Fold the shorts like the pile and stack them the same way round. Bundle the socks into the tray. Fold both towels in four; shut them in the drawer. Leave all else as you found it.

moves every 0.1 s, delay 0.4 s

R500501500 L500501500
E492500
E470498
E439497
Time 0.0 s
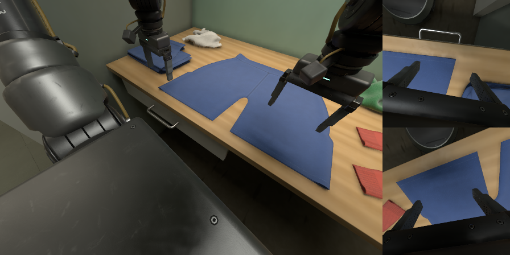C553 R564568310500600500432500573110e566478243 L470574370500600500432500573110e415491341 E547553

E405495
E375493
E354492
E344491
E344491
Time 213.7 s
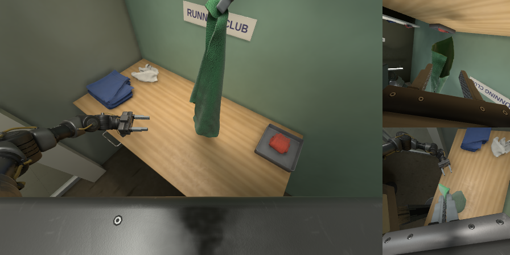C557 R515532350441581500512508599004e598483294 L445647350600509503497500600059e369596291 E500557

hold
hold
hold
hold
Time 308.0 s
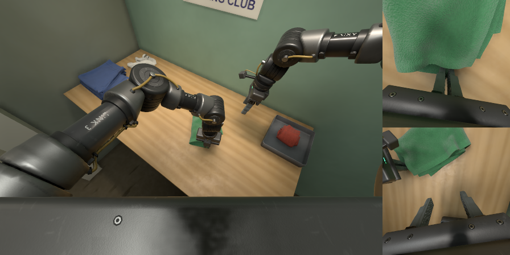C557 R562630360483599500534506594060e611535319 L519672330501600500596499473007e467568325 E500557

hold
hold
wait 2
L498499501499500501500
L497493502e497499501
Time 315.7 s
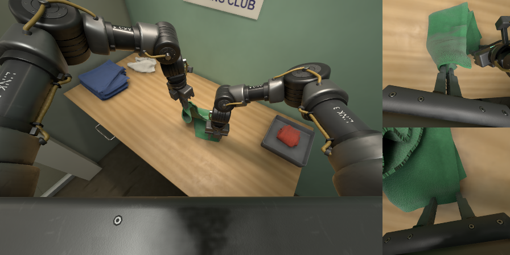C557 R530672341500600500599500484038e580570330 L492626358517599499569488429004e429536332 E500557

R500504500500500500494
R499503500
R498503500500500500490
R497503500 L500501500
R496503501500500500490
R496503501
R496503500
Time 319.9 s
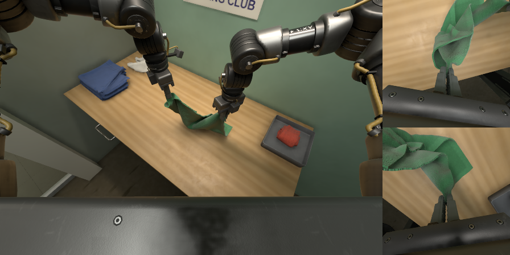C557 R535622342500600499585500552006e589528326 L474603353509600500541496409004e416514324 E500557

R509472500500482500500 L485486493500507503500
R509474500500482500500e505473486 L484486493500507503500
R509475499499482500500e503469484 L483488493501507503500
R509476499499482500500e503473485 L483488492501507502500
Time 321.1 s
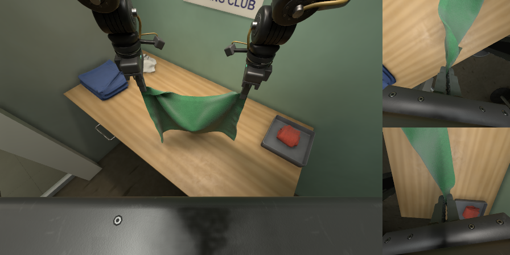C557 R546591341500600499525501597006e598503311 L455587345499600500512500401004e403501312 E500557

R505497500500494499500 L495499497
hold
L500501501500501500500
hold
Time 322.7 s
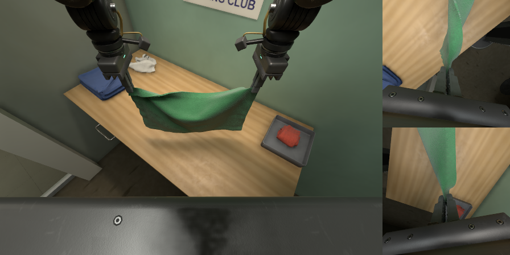C557 R552584341501600500500500600006e602499307 L447584341500600499500499400004e397500309 E500557

hold
hold
hold
hold
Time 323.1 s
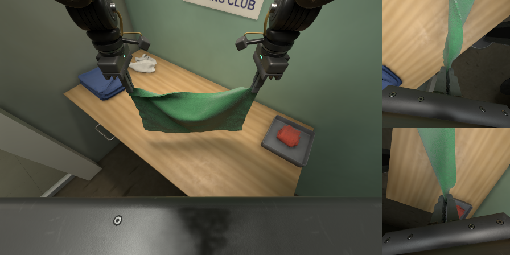C557 R552585341500600500500500600006e602500307 L447584341500600499500499400004e397500309 E500557

hold
hold
hold
hold
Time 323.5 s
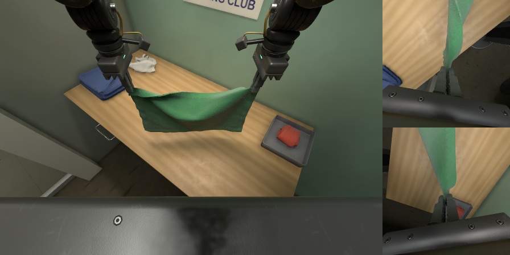C557 R552585341500600500500500600006e602500307 L447584341500600499500499400004e397500309 E500557

hold
hold
hold
hold
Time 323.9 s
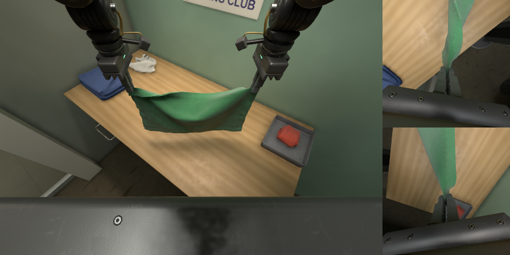C557 R552585341500600500500500600006e602500307 L447584341500600499500499400004e397500309 E500557

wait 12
R501501499 L499501499
R502502499 L499502498
R503504498 L498503498
R503505497 L497505498
R503505497 L496505498
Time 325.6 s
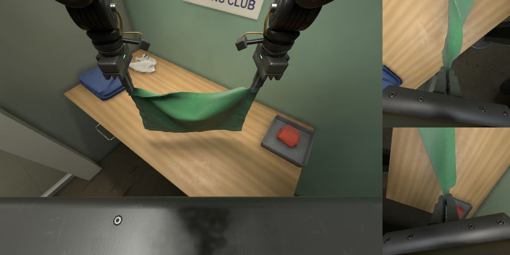C557 R552585341500600500500500600006e602500307 L447584341500600499499499400004e397500309 E500557

R503505498 L496505497
R504505498 L496505497501500500500
R504505497 L496506497
R504505497 L496505497
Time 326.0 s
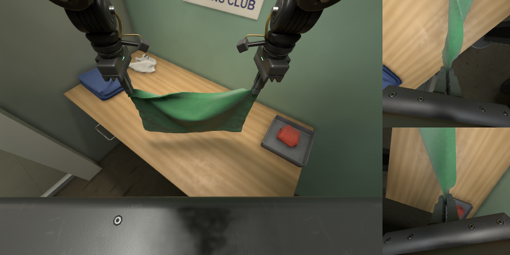C557 R553586340500600500500500600006e603501307 L446586340500600499499499400004e396500309 E500557

R504505497 L497505497
R504505497 L497505498
R504505497 L497505498
R504505498 L496505498
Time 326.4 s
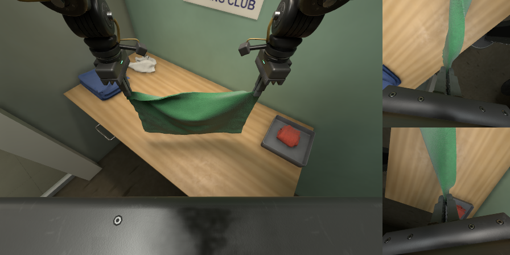C557 R555588339500600500500500600006e605502307 L445588339500600500500500400004e394502308 E500557

R503505498 L496504498
R502504498 L497504498e497499498
hold
R501501499
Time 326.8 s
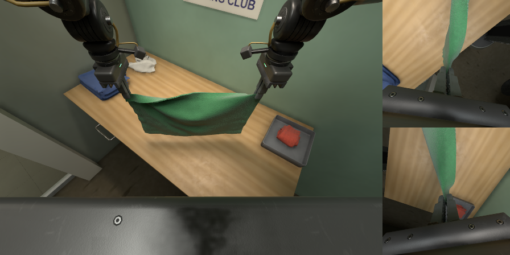C557 R556589338500600500500500600006e607503307 L443589338499600500500500400004e392503308 E500557

hold
hold
hold
hold
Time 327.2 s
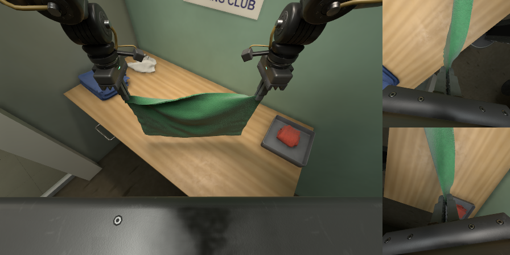C557 R557590337500600500500500600006e608503307 L443590338500600500500500400004e392503308 E500557

R500502496 L499502495
R501504491 L498503491
R502506486e507500496 L498506486
R503508483e508500495 L498508484
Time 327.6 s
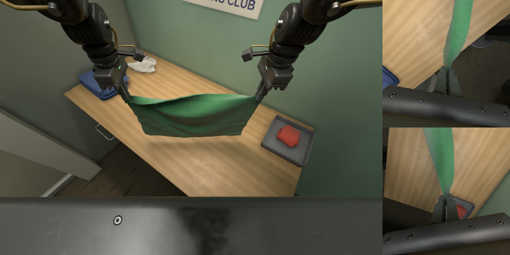C557 R557590337500600500500500600006e608503307 L442590338500600500500500400004e392503308 E500557

R503510484 L497511483
R502512485 L498512485
R500514487 L499515487
R500516490 L500517489
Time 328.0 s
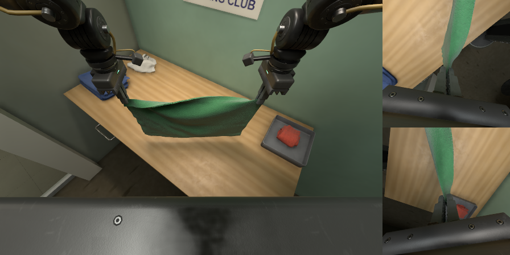C557 R558592333500600500500500600006e610504305 L442592333499600500500500400004e389503307 E500557

R501517494 L500518494
R501517499 L500516499
R500515507 L500515507
R500514513 L499513513
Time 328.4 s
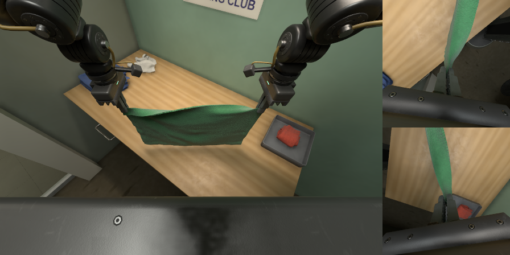C557 R558597327500600500500500600006e612506306 L441598328499600500500500400004e388506308 E500557

R500512517 L499512518
R500511518 L500511518e505505506
R500510518 L500510517
R500509517 L500509516
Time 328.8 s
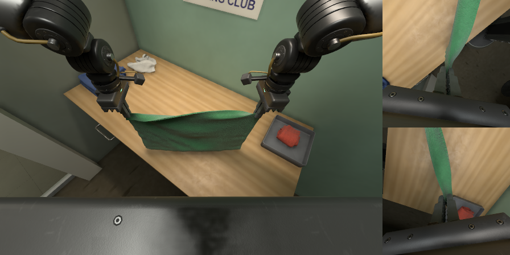C557 R558603329500600500500500600006e611510309 L441604330500600500500500400004e388511311 E500557

R500509517 L500508517
R500508517e494503506 L500508518
R500508518e493503506 L500509518
R500508518e493504506 L500508518
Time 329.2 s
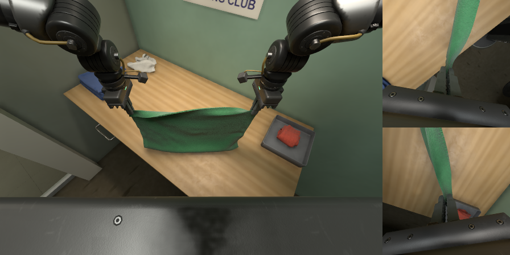C557 R558607336500600499500501600006e609514312 L441607337500600500500500400004e390513313 E500557

R500508518 L500508518
R500507518 L500507518
R500507518 L500507518
R500507518501501500500 L500507518501500500500
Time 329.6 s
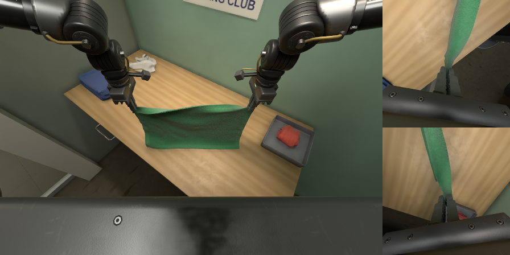C557 R558611344500600499500501600006e606516315 L441611344500600500500500400004e393516316 E500557

R500507518502501500500 L500507518502501500500
R500507518502500500500 L500506518
R500506519 L500505519502500500500
R500505519502500500500 L500505519502500500500
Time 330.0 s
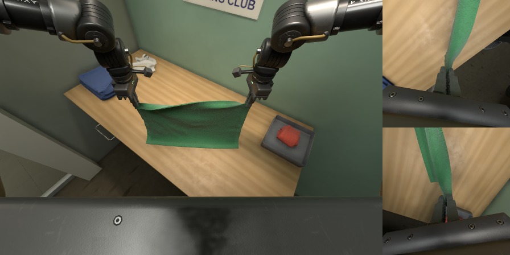C557 R558613351500600500501500600006e603518318 L441613352500600500500500400004e396518319 E500557

R500506519502500500500 L500506519
R500506518502500500500 L500506519502501500500
R500506518 L500506518502500500500
R500506518502500500500 L500507518502500500500
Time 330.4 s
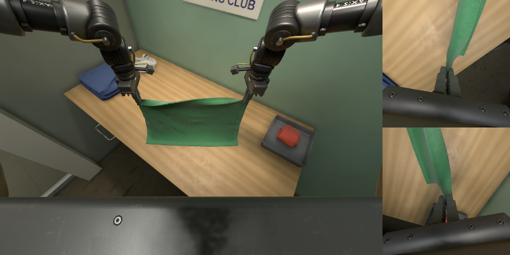C557 R558615359500600502501498600006e600521320 L441615360500600502500502400004e399521321 E500557

R500507517 L500507517502500500500
R501508517502500500500 L500507517503500500500
R500509516503500500500 L500508516503500500500
R500509515504500500500 L500510516504500500500
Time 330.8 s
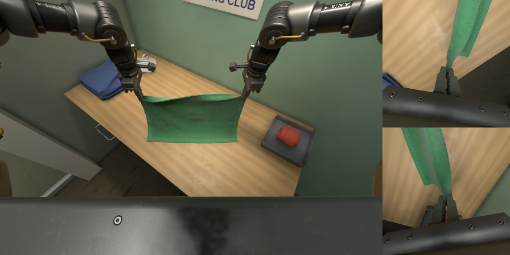C557 R558618366500600504501496600006e596523322 L441618367500600504499504400004e403523323 E500557

R500510515504500500500 L500510515504501500500
R500510516504500500500 L500510515504501500500
R500511515504500500500 L500511515504500500500
R500512514504500500500e499515504 L499512515504500500500
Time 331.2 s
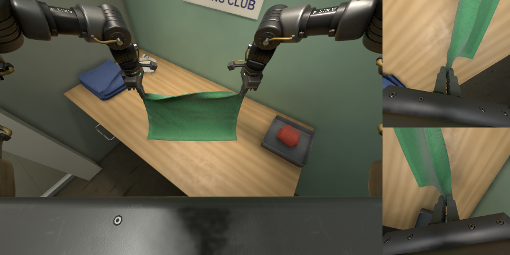C557 R558621373500600507501493600006e594526324 L441621374500600507500507400004e405526325 E500557

R500513515504500500500 L500513515504500500500e501516504
R500514514503500500500 L500513515504500500500
R500514514504500500500 L500514514504500500500
R500515514504500500500 L500514514504500500500
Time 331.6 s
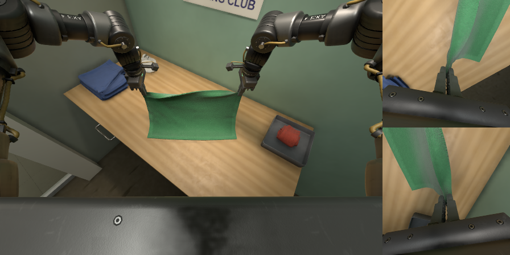C557 R558625379500599512501488599006e592530326 L441625380500599512499512401004e407530327 E500557

R501514514504500500500 L500515513504500500500
R500515513504500500500 L500515513504500500500
R500516512504500500500 L500516513504500500500
R499517512504500500500 L500516513504500500500
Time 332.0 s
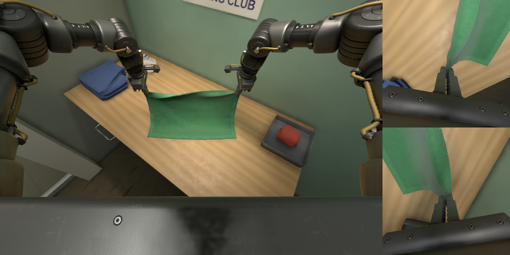C557 R558631385500599517501483599006e591536327 L442630386500599517499517401004e409536328 E500557

R500517512503500500500 L500517513504500500500
R500516512503500500500 L499517511504500500500
R501514509503500500500 L500514509
R500511506503500500500 L500510507503500500500
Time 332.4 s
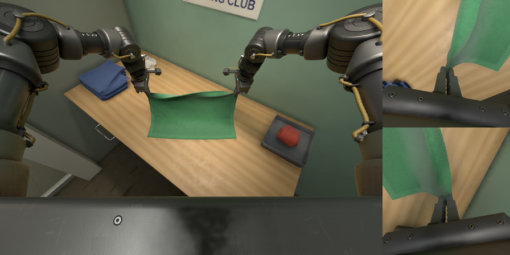C557 R558637390500598522501478598006e588541329 L441637391500598522500522402004e411541330 E500557

R500506503 L500506504
hold
hold
L500500499
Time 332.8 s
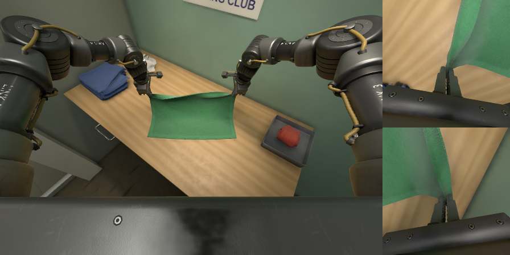C557 R558643394500597525501475597006e586546330 L442642395500597525500525403004e413546330 E500557

hold
hold
R500502498501500500500 L500502499502500500500
R500504495503500500500 L500504497503500500500
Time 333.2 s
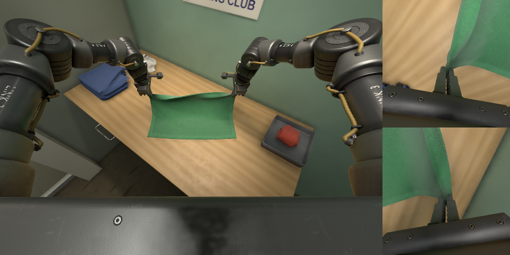C557 R558643395500597526501474597006e586546330 L441643396500597526500526403004e413547331 E500557

R500507492505500500500 L499506492505500500500
R500508489507500500500e521508494 L500508488507500500500e479507495
R500507487508500500500e524510493 L500507486508500500500e475510493
R500505485507500500500 L500505485508500500500e478505493
R500503484507500500500 L500503484507500500500e483501495
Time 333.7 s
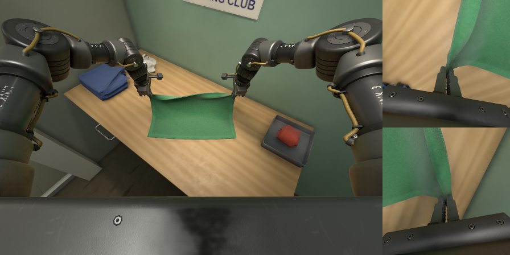C557 R558644393500596528501472596006e589547329 L441643395500596528500528404004e410547330 E500557

R500503483506500500500 L500504483506500500500
R501503482506500500500 L500504482506500500500
R500504482506500500500 L500504482506500500500
R500504483506500500500 L500504483506500500500
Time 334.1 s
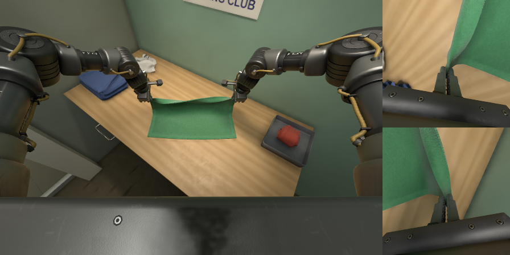C557 R558646388500593537501463593006e598549326 L441646389500592538500538408004e401549327 E500557

R500504483506500500500 L500504483506500500500
R500505483506500500500 L500505483507500500500
R500506483506500500500 L500506484507500500500
R500507484506500500500 L499507484506500500500
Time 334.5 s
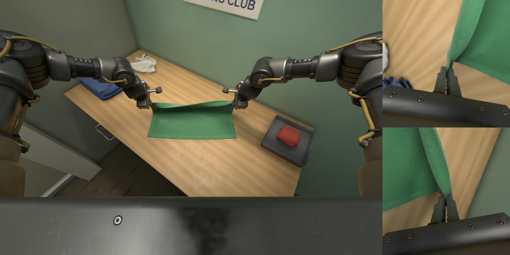C557 R558647381500589546501454589006e603550324 L441647382500589546500546411004e396550325 E500557

R500508485506500500500 L500508485506500500500
R500509485506500500500 L500509485506500500500
R500510485506500500500 L500511485506500500500
R500510485506500500500e510520493 L500510485506500500500e488521493
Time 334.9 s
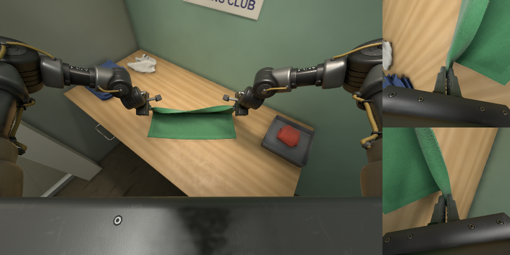C557 R558649374500585553501447585006e607552322 L441649375500584554500554416004e392552324 E500557

R500511485506500500500e511524491 L500511485507500500500e486524492
R500511486506500500500 L499510487507500500500
R500510487505500500500 L500510487506500500500
R500511487505500500500 L500510488505500500500
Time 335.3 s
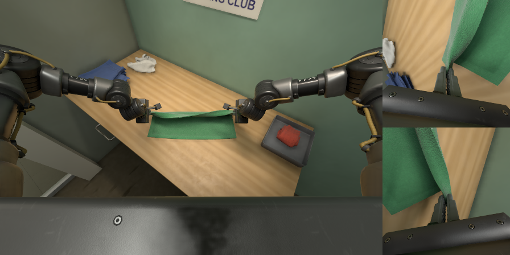C557 R558652368500580560501440580006e610558320 L441652369500580560500560420004e390558322 E500557

R500512487505500500500e507517493 L500511488504500500500e493515494
R500513486505500500500e510521489 L500511489505501500500e489519490
R500512487505500500500e509519490 L501511488505501500500e490518490
R499513487504500500500 L500511488505500500500
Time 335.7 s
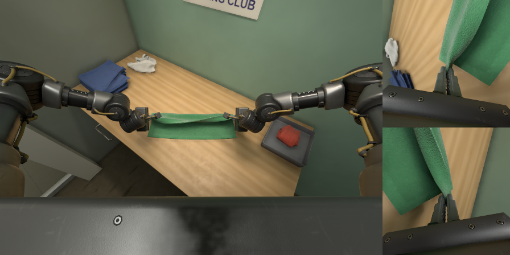C557 R558656363500576566501434576006e613565318 L441656364500575566500566425004e387565320 E500557

R499513487504500500500 L500511490505500499500e499509497
R499512489504500500500 L500510492504500500500e501507499
R500510492504500500500 L500508494503500500500e504505501
R500506496e491499506 L501504496503500500500e504502502
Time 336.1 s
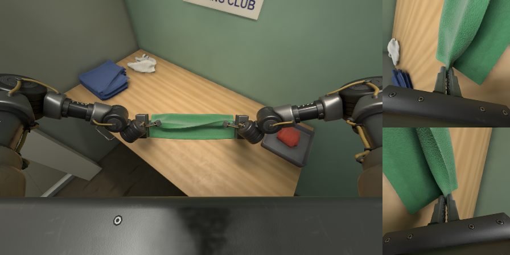C557 R558661358500571570501430571006e616572314 L441660359500571571499571429004e384572316 E500557

Re497500502 Le502501501
hold
hold
L500501500
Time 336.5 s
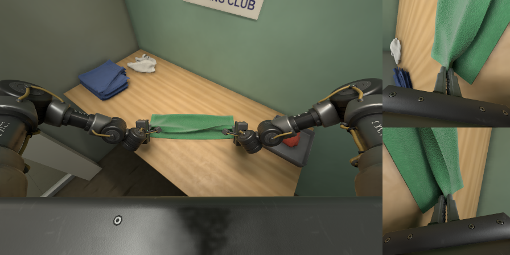C557 R558665353501567574501426567006e612573317 L441664356500567574500574433004e384574316 E500557

hold
hold
R500498501500500500512 L500498502500500500513
R499496502500500500526 L500496503500500500527
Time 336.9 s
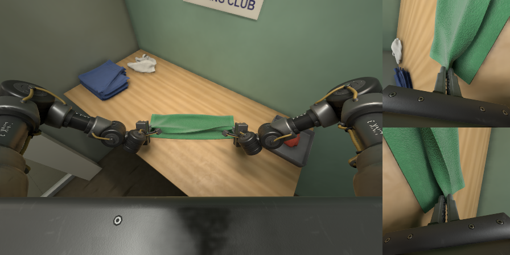C557 R558665353500567574501426567006e611573317 L441664356500566575500575434004e384574316 E500557

R499495500 L499495501
R499496496500500500517 L500495497500500500512
R499497489 L500497490
R500499484 L500499484
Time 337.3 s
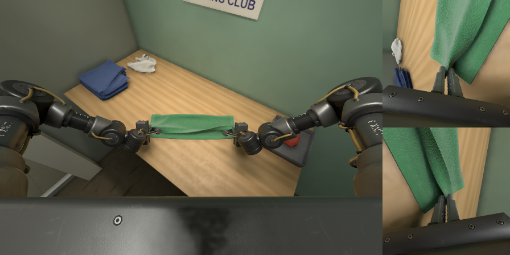C557 R558664354500567574501426567017e612573316 L441663356500567575500575433022e384574316 E500557

R500501487 L500500487
R500501493 L500500494
R500500492e499501500 L500501492499500500500
R500500485499500500504e508510492 L500500485498500500503
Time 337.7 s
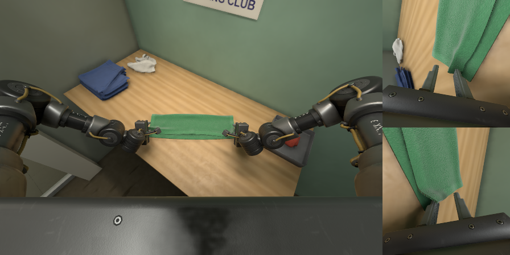C557 R558663350500567574501426567034e612571317 L441661353500567575500575433034e383573316 E500557

R500498482497500500500e524518480 L501497482497500500500
R499495483495500500500 L503494483496500500500
R500493489496500500500e529515473 L499494488496500500500e480521479
Re506496497 Le484517481
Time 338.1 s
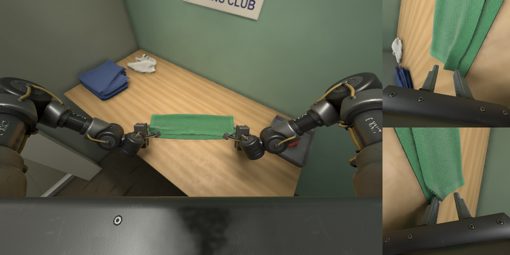C557 R557663345500568574501426568034e612572317 L441661348500568574500574432034e383572316 E500557

Re487480519
Re481480522 Le496506496
Re479480521 L500500502e501498501
Re473478524 Le499504499
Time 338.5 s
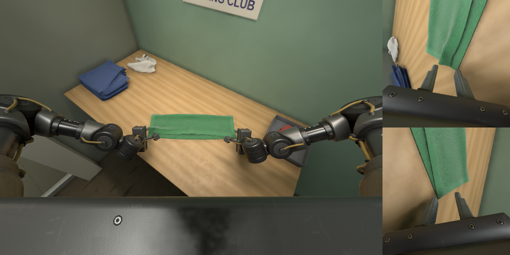C557 R557661341500571570501430571038e621578309 L441659344500571571499571429037e375580309 E500557

Re463471531
R500500497499500500500e469476528 L503500497499500500503e499511497
R498498496498500500500e466478528 L504499496498501499500e497526488
R498493499497500499500e491500507 L499497496497500499500e497537482
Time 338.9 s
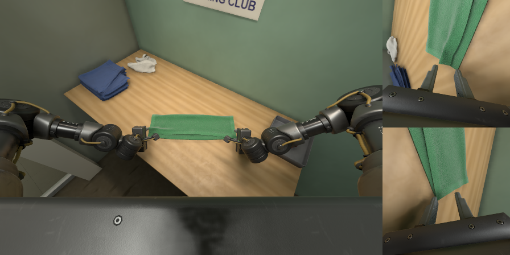C557 R557661341500571570501430571038e618575312 L441660344500571570500570429037e375581307 E500557

R501497493496500499500e515528485 L497496494497500500500e506539486
R506494494497501500503e512528485 L500492493497500501500e516533494
R506495495497500500500e502519493 L508492495497501500500e523505517
R503495499496500500500e496508500 L503495499496500500500e526462541
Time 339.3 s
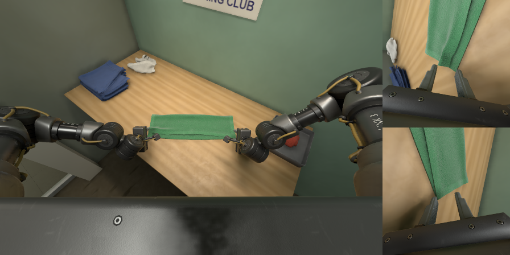C557 R557659339499573569500431573038e611569318 L443658342501573569500569427040e375588302 E500557

R499495502496500499500e492497506 L494496503496499501500e523444545
R499495501496500499500e491490509 L489496503496498502500e515458528
R500493499495500499503e492482510 L494494500494499501504e508475514
R502490498491501500500e495471510 L499490498491499501500e505474513
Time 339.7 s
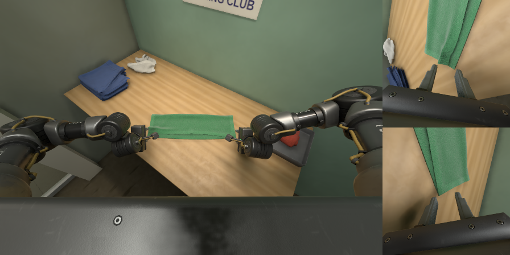C557 R557656338499576565501435576041e613577315 L443654341503576566499566424040e380589308 E500557

R501487500488501500500e498464508 L500487500488500500507e503463511
R500486503487500500500e502466505 L500486502487500500500e501459509
R500486503487499500505 L500486503487500500500e502461507
R500485504487500500500 L500484504487500500500e502462505
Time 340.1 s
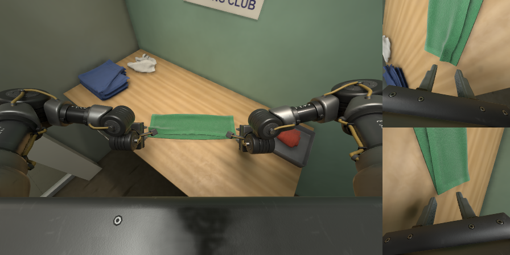C557 R558653338500581559501441581044e611570318 L441651341500581559500559419044e385575316 E500557

R500485504488500500500 L501484504488500500503e501465504
R500488504491500500500 L500488504490500500500e502472501
R500492504494500500500 L500492503493500500500e501481502
R500496502496500500500
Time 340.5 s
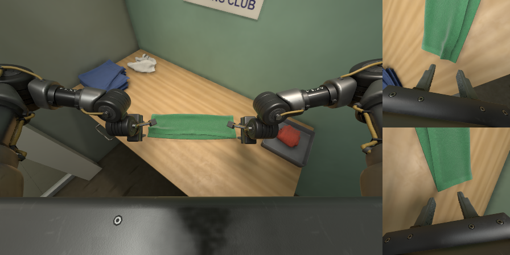C557 R558647339500590543501457590049e613558319 L441645341500590544500544410047e385560319 E500557

R499499501 L500500501
R500501500500500500500
hold
R500501500500500500504 L500501500500500500503
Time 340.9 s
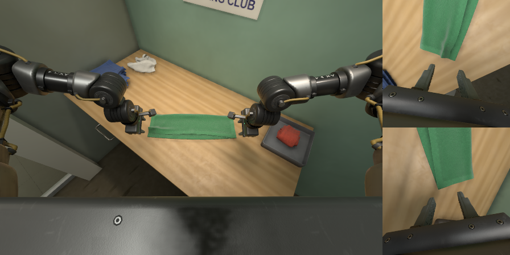C557 R558643340500594534501466594049e613553319 L441641343500594535500535406050e386551320 E500557

R495502501499503501500 L501502502499498500500
R489503503498506501505 L503503504498494499507
R483504506496511502500e477496513 L505505507497489498500
R479505508495514503505 L506507508496486497505
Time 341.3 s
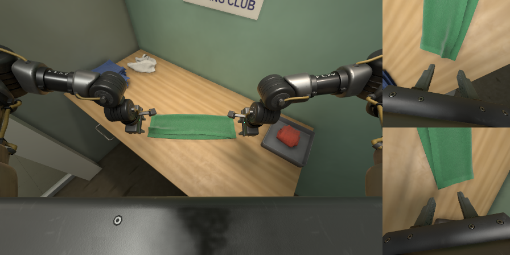C557 R558643340500594534501466594052e613553319 L441641343500594535500535406050e386552320 E500557

R476506509494516503500e468493515 L507509509495484497500
R476507509494516503505e469496515 L508509508494484497505
R476507509495517502500 L509508508494483497500
R478508508495517503505 L509508507494483497505
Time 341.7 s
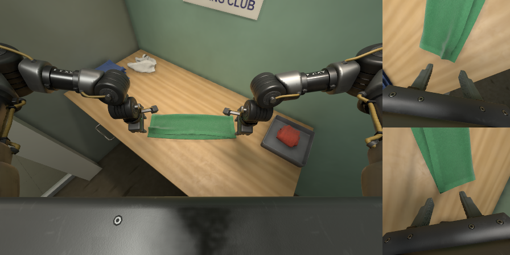C557 R552644343501596529515471595062e605552323 L443643345498595531513531406062e389552322 E500557

R478508507494516503500 L508509507494484497500e514501506
R478508507494516503505 L507509506495484497505e515496506
R478508506495516503500 L507509506495484497500e514495506
R480509505495516503505 L507510505495484497505e510502504
